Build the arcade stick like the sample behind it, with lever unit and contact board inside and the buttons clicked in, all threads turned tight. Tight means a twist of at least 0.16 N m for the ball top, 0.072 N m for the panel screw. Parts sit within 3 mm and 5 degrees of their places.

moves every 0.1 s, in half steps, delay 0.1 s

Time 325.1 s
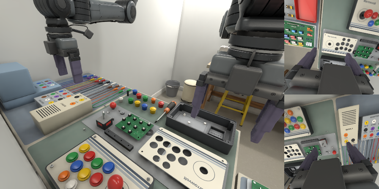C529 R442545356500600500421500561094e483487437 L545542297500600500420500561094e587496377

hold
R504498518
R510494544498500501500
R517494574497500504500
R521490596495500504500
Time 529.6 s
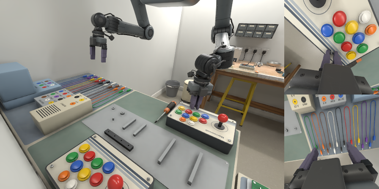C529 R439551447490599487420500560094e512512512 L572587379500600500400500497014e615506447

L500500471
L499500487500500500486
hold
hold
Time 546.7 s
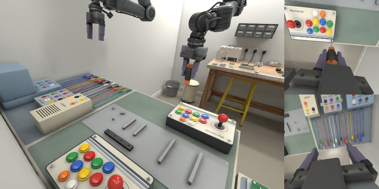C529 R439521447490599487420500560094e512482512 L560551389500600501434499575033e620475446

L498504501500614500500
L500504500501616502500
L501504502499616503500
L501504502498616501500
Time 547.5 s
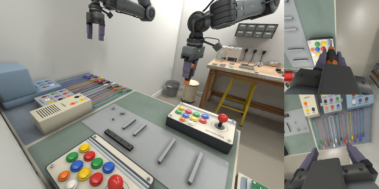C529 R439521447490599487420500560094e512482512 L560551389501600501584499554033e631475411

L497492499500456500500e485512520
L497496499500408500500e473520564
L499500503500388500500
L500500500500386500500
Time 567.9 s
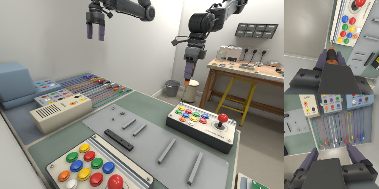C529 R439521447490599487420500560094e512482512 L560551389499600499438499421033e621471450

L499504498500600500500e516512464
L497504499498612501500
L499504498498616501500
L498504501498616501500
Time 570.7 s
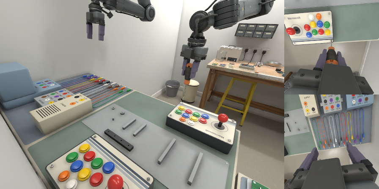C529 R439521447490599487420500560094e512483512 L560550389498600501429498571033e629476422

L502498499499386498500
L501500497499388498500
L499498498498388501500
L501498497498388501500
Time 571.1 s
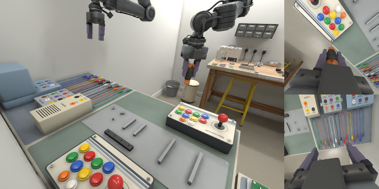C529 R439521447490599487420500560094e512483512 L560551389499600500400499491033e622475442

L502498499498388501500
L498498501498388501500
L500498500500388500500
L500500500500388500500
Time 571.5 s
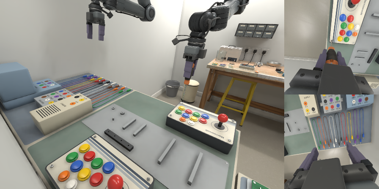C529 R439521447490599487420500560094e512483512 L560550389499600499442499418033e623472449

L498500501499386498500
L502498499499386498500
L502498499500394500500
L501500502500436500500
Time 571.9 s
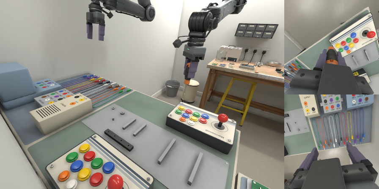C529 R439521447490599487420500560094e512483512 L560550389501600499525499403033e621471452

L500500500499478498500
L501500497
hold
hold
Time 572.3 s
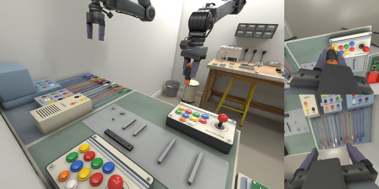C529 R439521447490599487420500560094e512483512 L561550389502600499552499415033e621471451

L502506499498504501500
L502512499498512501500
L500508500500548500500
L499504498500584500500
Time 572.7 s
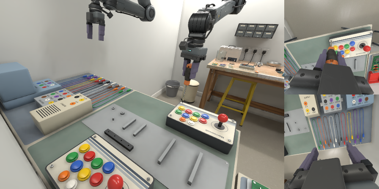C529 R439521447490599487420500560094e512483512 L561552389501600499549498413033e621471452

L499504498500578500500
L498504501499554498500
L500504500500542500500
L500504500500538500500
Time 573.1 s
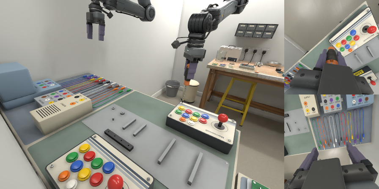C529 R439521447490599487420500560094e512483512 L560552389501600499499499400033e622471450

L500504500500538500500
L500504500500546500500
L500504500498570501500
L499504498500600500500
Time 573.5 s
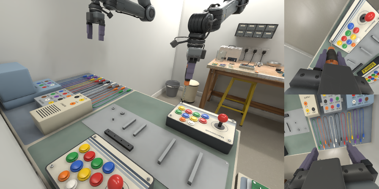C529 R439521447490599487420500560094e512483512 L560552389501600498469499405033e624471448

L497504499500612500500
L499504498500610500500e517508461
L500504500498584501500
L502504499499554503500
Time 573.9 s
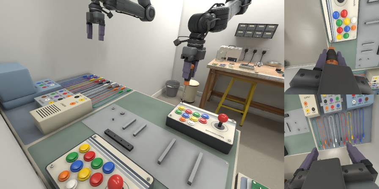C529 R439521447490599487420500560094e512482512 L560552389499600498411499454033e625472444

L498504501500542500500
L498504501500542500500
L500500500500492500500
hold
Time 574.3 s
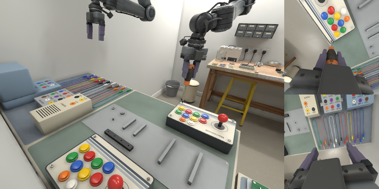C529 R439521447490599487420500560094e512482512 L560552389499600499401498488033e625473441

hold
L500500500
hold
L498500501500504500500
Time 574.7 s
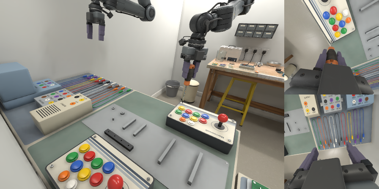C529 R439521447490599487420500560094e512482512 L560552389498600499403498477033e625473443

L498502501500518500500
L497504504498534501500
L499504503501540502500
L496504502500538500500
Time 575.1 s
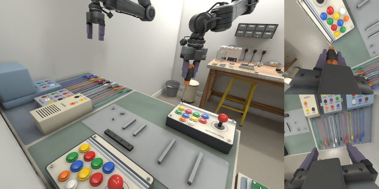C529 R439521447490599486420500560094e512482512 L560552389498600498400498491033e627473439

L498504501500526500500e510502473
hold
hold
hold
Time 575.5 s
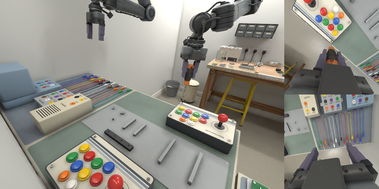C529 R439521447490599487420500560094e512482512 L560552389498600499400499509033e628473436

L500504500501530502500
L499504503500554500500
L498504501500550500500
L498504501500534500500
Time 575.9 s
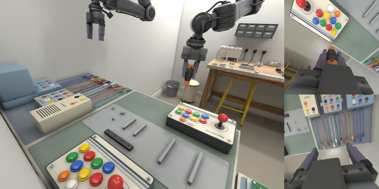C529 R439521447490599487420500560094e512482512 L560552389498600499404499528033e629474433

L500500500500494500500
hold
hold
L500500500
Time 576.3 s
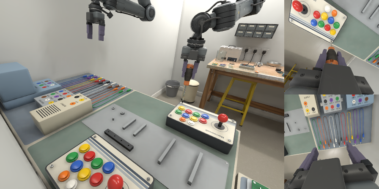C529 R439521447490599487420500560094e512482512 L560552389499600499405499532033e630474431

hold
L500500500500502500500
L500502500501518502500
L498504501500534500500
